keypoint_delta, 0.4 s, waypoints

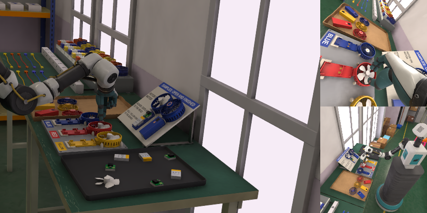R -176 560 1724, 0 100 0, -3 0 100, 26, tips 15 26 124, 23 67 125, 7 68 125, -10 40 66, -21 40 59. Base. Camera 645, 3 28 96, 100 -9 0

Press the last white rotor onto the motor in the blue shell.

R509497441481499504520499496t500500500i500500500r500500500l500500500 B500500500
